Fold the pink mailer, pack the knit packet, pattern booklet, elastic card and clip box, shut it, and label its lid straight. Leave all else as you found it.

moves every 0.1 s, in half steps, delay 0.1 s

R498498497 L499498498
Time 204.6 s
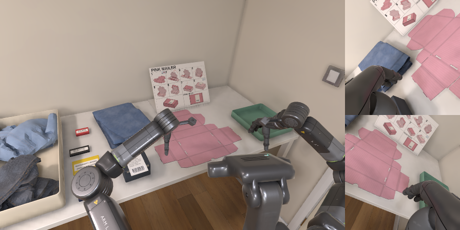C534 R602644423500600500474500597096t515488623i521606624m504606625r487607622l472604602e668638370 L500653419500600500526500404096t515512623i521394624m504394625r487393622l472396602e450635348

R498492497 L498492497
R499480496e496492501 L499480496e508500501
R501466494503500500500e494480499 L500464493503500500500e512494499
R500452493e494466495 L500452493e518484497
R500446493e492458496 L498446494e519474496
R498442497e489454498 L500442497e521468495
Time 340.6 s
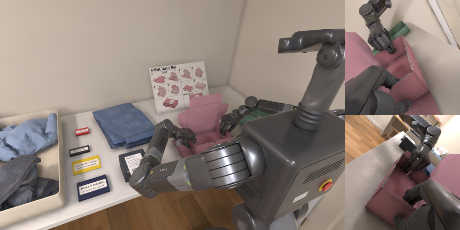C534 R586687483477597494412476459003t518538623i523557623m507557623r489546559l478541551e676632455 L535691457523597512415526455000t517458623i525447626m508447626r490457556l479459551e487653369

Rt501525489
Rt501524490m500492496
Ri499494498
Rt501523490
hold
Rm499493496
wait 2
R495546496
Rt501523491 L500514497
R495548496
L500512497
hold
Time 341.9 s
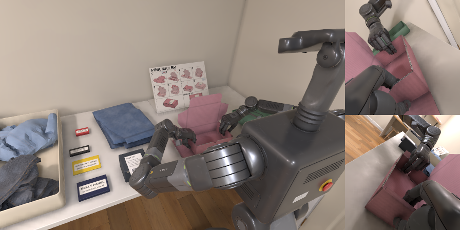C534 R585687483476597494412476459004t518537623i522557623m506557623r489546559l478541551e676632455 L535691457523597512415526455000t517458623i525447626m508447626r490457556l479459551e487653369

Ri500495498
hold
hold
Rt500521492i499497499m499495498
Rt500519493i499498499m499496498
Rt500517494
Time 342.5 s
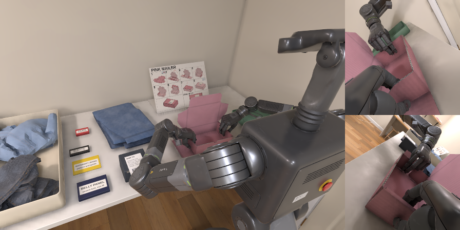C534 R585688483476597495412476459005t517537623i523557623m506557623r489546559l478541551e676632455 L535691457523597512415526455000t517458623i525447626m508447626r490457556l479459551e487653369

Rt500516494i500499499m500497498
Rt500515495i500499500m500497499
Rm500498499
Rt499515495i500499500
Rt499515495
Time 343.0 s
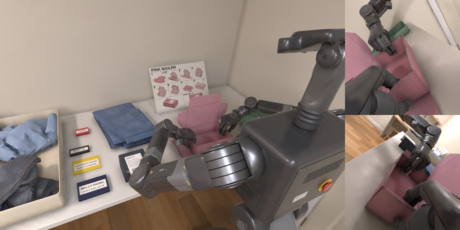C534 R585688483476597494412476459006t517536623i523557623m506557623r489546558l478541551e676632455 L535691457523597512414526455000t517458623i525447626m508447626r490457556l479459551e487653369

hold
Rt499514495
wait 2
R499534496t500507498i500500499m500499500r500499500
R502526496t500501500i500501500m500500501r500500501
R502518496t500499500m500501500r500500501
R503512498t500499500i500502501m500502500r500500501
R503506498494502495500t500498499i500502500m500503499r500500499
R503502498495502493500t500498500i500503500m500503500r500500499
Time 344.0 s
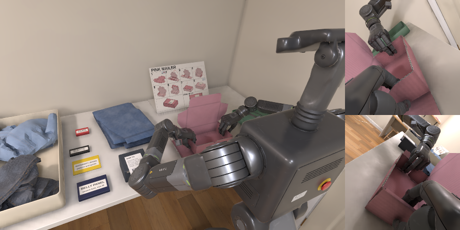C534 R585688483476597493412476460009t517534624i523558623m506558624r489546559l478541551e676632454 L535691457523597512414526455000t517458623i525447626m508447626r490457556l479459551e487653369

R500500497497500492500t499490501i500510501m500510501r500499501l500500502
R500492497500500493500t499485501i501517502m500516502r501497504l500499503
R499458498504502485500t499481501i501521502m500520502r501494507l501498506e506464515
R493422497508506480500t499484500i501516501m500516501r501497505e506444523
R471414491510512476500r500499502l500500503
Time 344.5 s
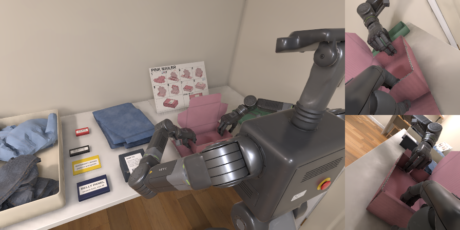C534 R586685482483598493410481461040t516520624i523575625m506574625r490542562l478540554e677629456 L535691457523597512414526455000t517458623i525447626m508446626r490457556l479459550e487653369

R449434480507516475500r500499501l500500502 L498514497
R422464469507520478500r500499501l500500502
R410486466506522481500
R433520474504516488500
R467546489
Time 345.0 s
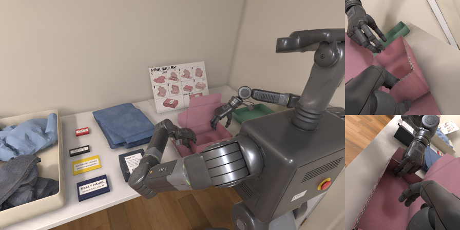C534 R574672478501600501404501473059t515509624i524584626m506584625r490540566l478539559e668621463 L535691457523597512414526455000t517458623i525447626m508446626r490457556l479459550e487653369

R496566498
R502570499m500501500
R500568500
R497564500e493524493
R498550501e495516496
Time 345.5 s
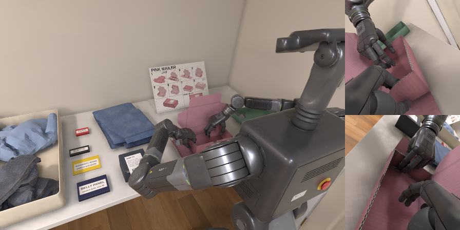C534 R570686476504600501403504476060t515509624i524584626m506584625r490540566l478539559e664627462 L535691457523597512414526455000t517458623i525447626m508446626r490457556l479459550e487653369

R500534500
R500522500
R502524499
R503526500
Ri499503500
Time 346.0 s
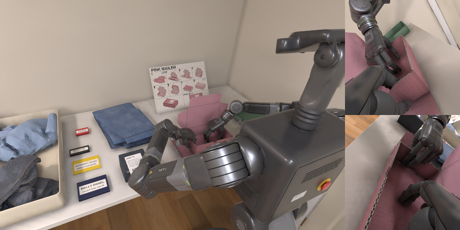C534 R569692476502600501403502476058t515509624i524582625m506583625r490540566l478539559e663629461 L535691457523597512414526455000t517458623i525447626m508447626r490457556l479459551e487653369

hold
Ri499504500m501504500
Ri499505501m501504501
Lt501486494i497509496m498508496
Ri499505501m501504501 Lt499500500i500501500m500501500
Ri499506501 Lt500501500i500499500m500499500
Rm500504501 Lt500501500i500499500m500498500
Lt501501499i500498499m500498499
